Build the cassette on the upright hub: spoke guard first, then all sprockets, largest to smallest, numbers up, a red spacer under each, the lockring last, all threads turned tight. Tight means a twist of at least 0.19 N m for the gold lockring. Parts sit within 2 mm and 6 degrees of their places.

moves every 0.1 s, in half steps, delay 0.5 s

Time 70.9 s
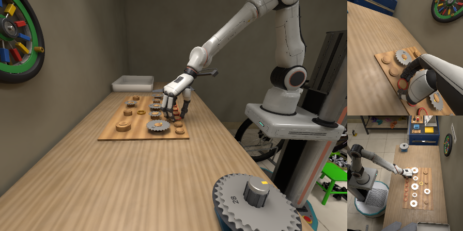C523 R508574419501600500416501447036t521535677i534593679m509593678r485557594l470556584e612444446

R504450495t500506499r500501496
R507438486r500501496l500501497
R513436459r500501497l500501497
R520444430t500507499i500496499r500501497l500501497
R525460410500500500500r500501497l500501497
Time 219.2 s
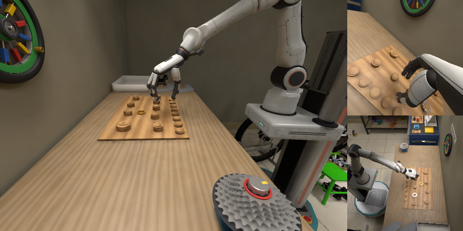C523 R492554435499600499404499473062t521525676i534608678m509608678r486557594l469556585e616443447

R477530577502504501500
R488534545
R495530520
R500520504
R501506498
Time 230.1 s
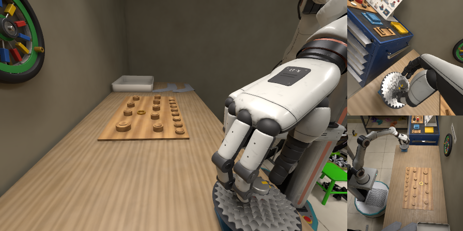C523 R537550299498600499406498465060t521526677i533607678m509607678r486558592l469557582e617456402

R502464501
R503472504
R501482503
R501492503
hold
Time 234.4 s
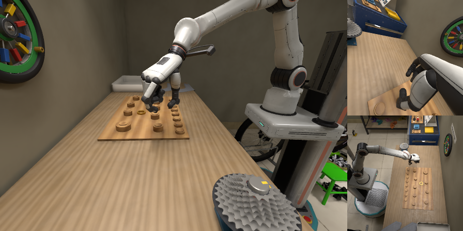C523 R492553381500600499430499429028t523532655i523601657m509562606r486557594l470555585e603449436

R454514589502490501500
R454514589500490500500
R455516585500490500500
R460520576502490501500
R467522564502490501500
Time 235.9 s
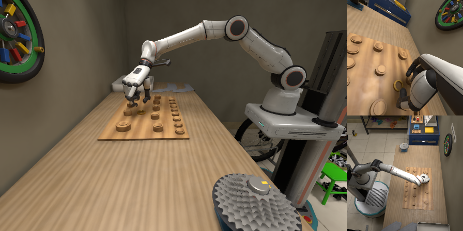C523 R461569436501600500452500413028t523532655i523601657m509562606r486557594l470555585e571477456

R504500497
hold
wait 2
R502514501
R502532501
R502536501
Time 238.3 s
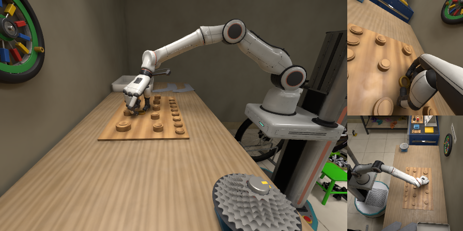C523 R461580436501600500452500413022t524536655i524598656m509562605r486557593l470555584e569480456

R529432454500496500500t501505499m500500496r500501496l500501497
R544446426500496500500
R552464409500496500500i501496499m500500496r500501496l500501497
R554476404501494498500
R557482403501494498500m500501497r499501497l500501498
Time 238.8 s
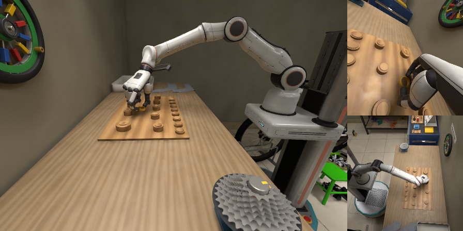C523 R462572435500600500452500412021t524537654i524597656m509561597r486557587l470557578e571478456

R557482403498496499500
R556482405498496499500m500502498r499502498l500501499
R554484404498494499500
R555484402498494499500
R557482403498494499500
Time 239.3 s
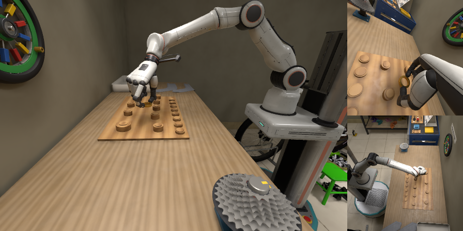C523 R474561413500600501455501410021t524537655i524597656m509561591r486559581l469559573e581465448

R557482403500494500500
R557482403
R559484404498496499500
R556482405497494501500
R556482405497494501500
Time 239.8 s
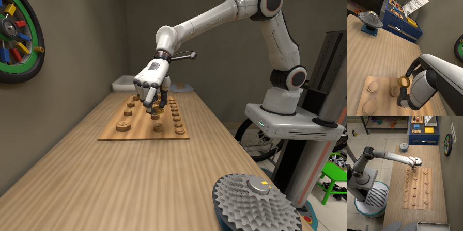C523 R489557386501600501460501409022t524537655i524597656m509564589r485560579l469560572e591457438

R556482405498494499500
R556482405498494499500
R555482407
R558482406497496501500
R558484406497494501500
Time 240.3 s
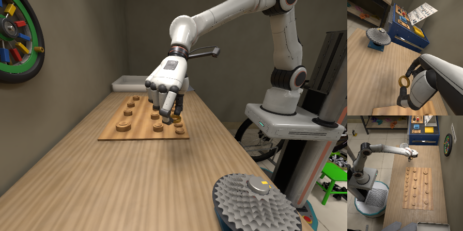C523 R503553360500600501464501407022t524537655i524597656m509564589r485560579l469560572e599453430

R556484405498494499500
R556484405
R555488407498496499500
R557492408497496501500
R548502421497496501500
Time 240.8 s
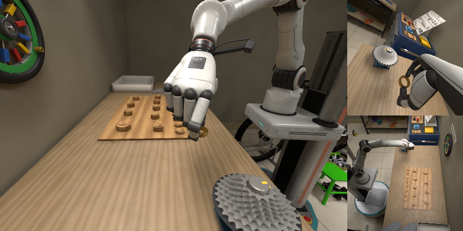C523 R518549333500600501468501405022t524537655i524597656m509564589r485560579l469560572e605452422

R538508438497496501500
R523514460
R513518482
hold
R501502503
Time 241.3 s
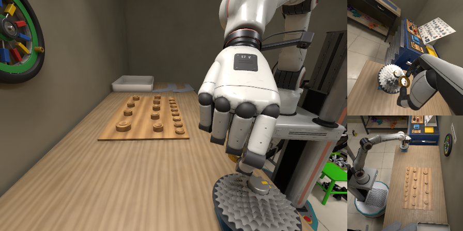C523 R533547307501600501472502404022t524537655i524597656m509564589r485560579l469560572e607455411

hold
hold
hold
hold
hold
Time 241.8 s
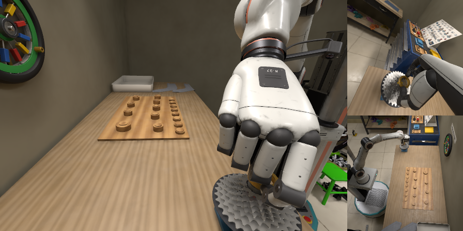C523 R537551299500600501473501404022t524537655i524597656m509564589r485560579l469560572e607458406

hold
R500498504
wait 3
R501500503
R501504503
R501506503
R501506503
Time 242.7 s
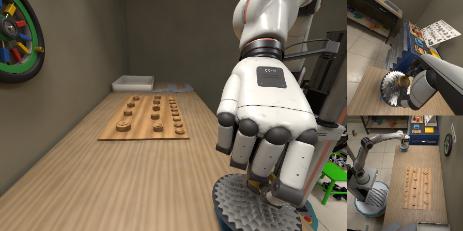C523 R537551299500600500473500404022t524537655i524597656m509564589r485560579l469560572e607458407

R501504503
R501504503500504500500
R503502504500520500500
R503500504500536500500
R505498504500542500500
R505498504500544500500t501503500i500495498r500501500
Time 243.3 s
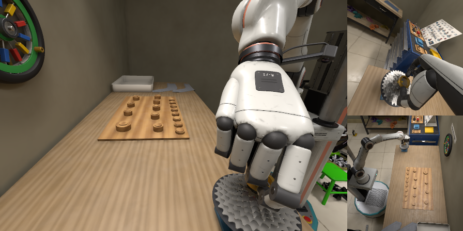C523 R536552299500600500473500404022t524537655i524597656m509564589r485560579l469560572e607458406

R505498503501544503500
R504498502501542503500
R505498503501544503500
R505498503502548501500
R505498503502548501500
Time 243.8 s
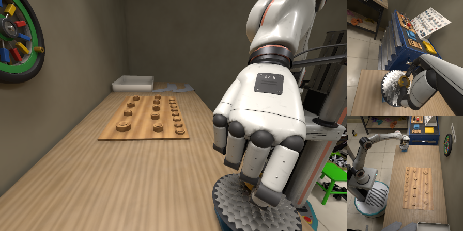C523 R536553300501600500449501414021t524538654i524597657m509564589r485560579l469560572e610456407

R504500502501548503500
R504498502501552503500
R505498503501552503500
R504498502501534503500
hold
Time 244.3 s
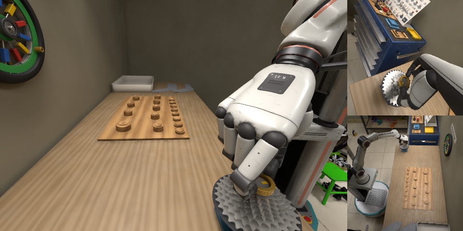C523 R537553300502600500418502443021t524538655i524597656m509564589r486561580l469560572e615455405

R504498502502502501500
hold
hold
Rt500502499
Rt500501500i500498500
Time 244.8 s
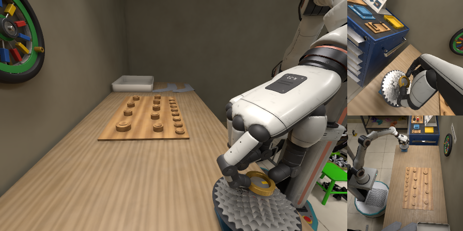C523 R537553300500600500402500478021t524538655i524597656m509564589r486561580l469560572e617458399

Rt500499500i500501500
Rt500499500
R501500503t500498500i500502500
Rt500497500i500502500
Rt500497500i500503501
hold
Rt500497500i500501500m500498507r500497504l501497504
Rm500499508r500497509l500498504
R502496501t499498500m500500508r500497509l500499506
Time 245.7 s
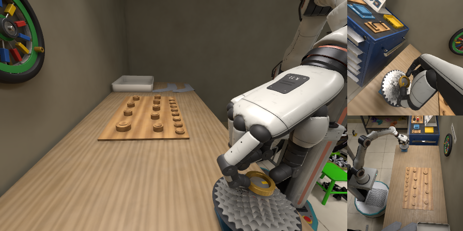C523 R537553300500600501402500478023t524537655i524599656m509564589r486561580l469560572e617458399

R502486501m500500509r500499503l501499503
R503476504t499499501i499500501m500500508r500500503l502497505
R503472504t497494510i498503508r500500503l502498505
R501476503500498500500t498497507i499500501l501499505
R499486502500476500500t497496508i499505509m500500501r500500503
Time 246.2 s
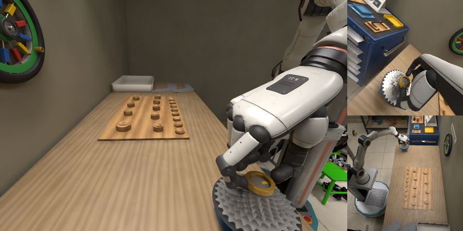C523 R537553300500600501402500478028t524533655i524602657m509562595r486558584l469558575e617458399

R497494501500452500500t499495510i499510516
R498496504500440500500t503488513i499513516r500500502
R498498504498442499500t502491509
R496496503498450499500
R497498501498454499500t502499501i500501500
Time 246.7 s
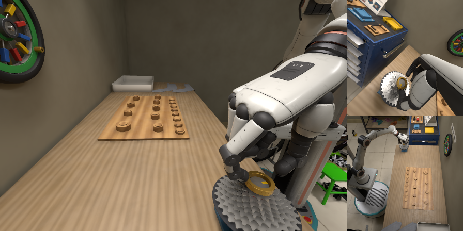C523 R538548300500600501403500477034t521528663i522603662m509562605r486557591l470555583e617457400

R499498502498456499500t503498500
R498498504498456499500t499499500
R497498501498454499500
R497500501498454499500
R497498501496454498500
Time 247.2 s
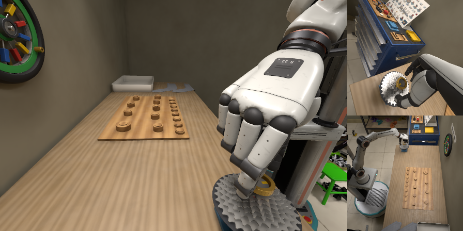C523 R537548300500600502424501435051t522517676i521617678m509562605r486557594l470555584e615454406

R499496502496464498500
hold
hold
hold
hold
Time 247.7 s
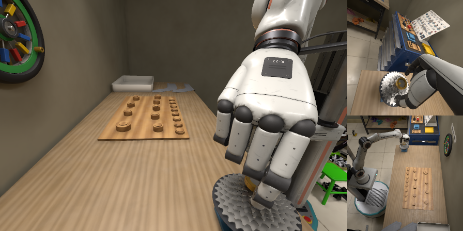C523 R537548300499600502458501409053t522516676i521617678m509562605r486557594l470555584e610456408

hold
R508498515
R516496527
R516494532500500500500
R508496530
R491498529
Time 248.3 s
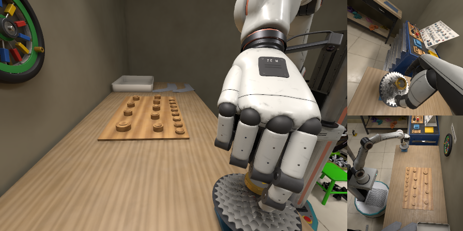C523 R536547299500600500473500404053t522516676i521617678m509562605r486557594l470555584e607457407

R477500534
R481502544i501493500
R497504549i501491501
R520504543i501491501
R536504532i501491501
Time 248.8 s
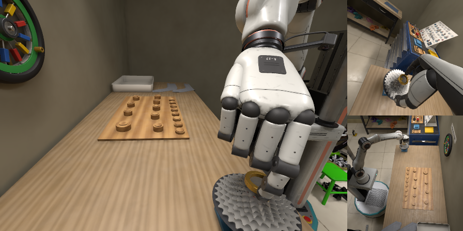C523 R539547305500600500473500404054t522516676i521621678m509562605r486557594l470555584e610453411

R549506514
R554504494i503496500
R541502473i503501500
R525500461i501503500
R504498458i500507500
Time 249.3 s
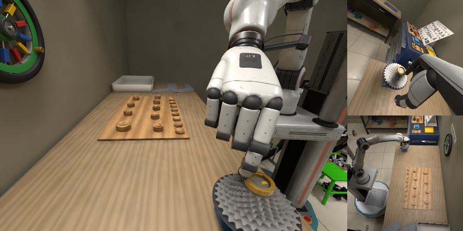C523 R536546315499600499473499404054t521516676i519620678m509562605r486557594l470555584e612450417

R486500460i499512500
R463502471i498515500
R450502489i497515500
R447502513i497509500
R459504529i497502500
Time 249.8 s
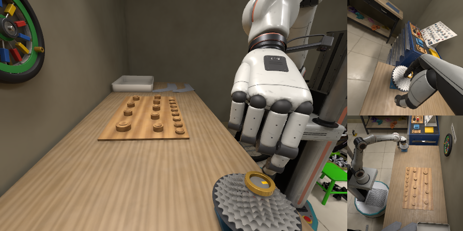C523 R546547312500600500473500404046t522516677i523605678m509562605r486557594l470555584e616449417

R478504543i497497500
R497502547i498494501
R520500543i500492501
R536500532i502490501
R547502513i503490501
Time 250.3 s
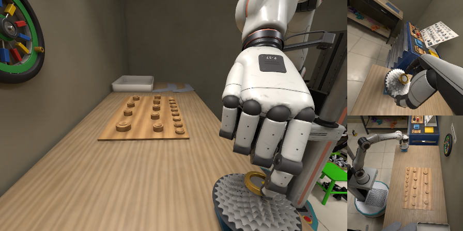C523 R538547306500600500474500403056t521516677i523625677m509562605r486557594l470555584e610453412

R554502493i504492500
R547504471i504498500
R528502460i503503500
R503500457i501507501
R485500457i500512501
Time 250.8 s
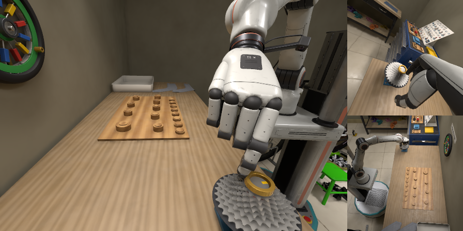C523 R537547317499600499472499404055t521516676i518622678m509562605r486557594l470555584e613449418

R464502469i498515501
R450502489i498515500
R449504514i497508500
R459504529i497501500
R478500543i497496500
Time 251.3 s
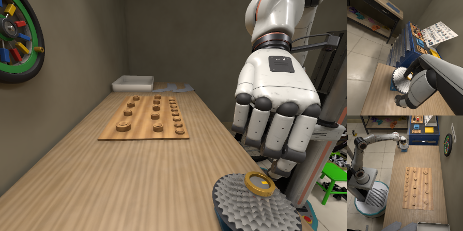C523 R547547310500600500473500404046t522516677i524605677m509562605r486557594l470555584e616449416

R497500547i498492500
R520500543i500490500
R536502532i501488500
R549502514i503489500
R554504493i504491501
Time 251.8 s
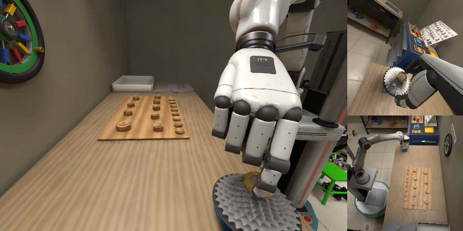C523 R536547308500600500474500404058t521516676i522628678m509562605r486557594l470555584e609453412

R544502472
R528502460i502502501
R505500456i501507501
R484502459i500511501
R463502471i499515500
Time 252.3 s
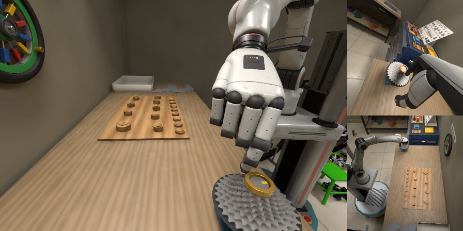C523 R540547317499600499472499404051t521516676i519614677m509562605r486557594l470555584e615448419

R451502486i497516500
R462504500i497511499
R487504505i497503500
Ri497498500
Ri498496500
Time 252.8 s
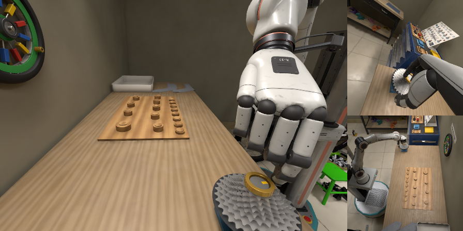C523 R546547308500600500474500404046t522516677i525606678m509562605r486557594l470555584e614451414

Ri499494500
Ri500493500
Ri501492500
Ri501491500
R493498510i501490501
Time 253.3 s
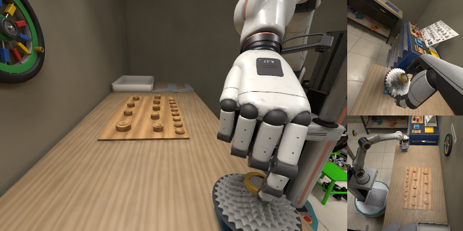C523 R539548306500600500473500404056t521516676i521625678m509562605r486557594l470555584e610453411

R480498524i501489501
R478500538i501488501
R488502548i501487500
R510504549i502487500
R529506541
R544504523i503494500
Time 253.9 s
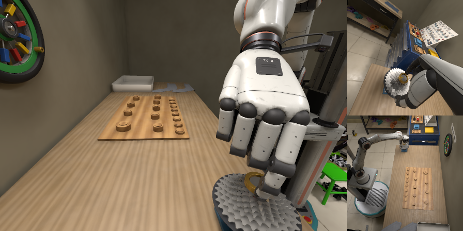C523 R538548306500600500473500404055t521516676i520623678m509562605r486557594l470555584e610453412

R549502503
R543498483i501504500
R531498468i499507500
R514498462i499509500
R495502460i499512500
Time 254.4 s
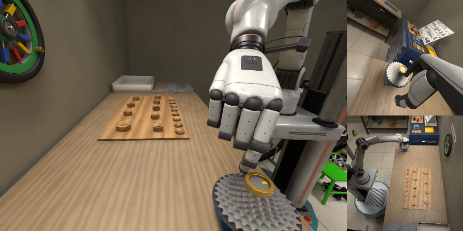C523 R538548317500600499472499404049t521516676i521610678m509562605r486557594l470555584e613450418

R472502465i498515500
R453502478i497515500
R446502501i496510500
R454502522
R469498538i499498500
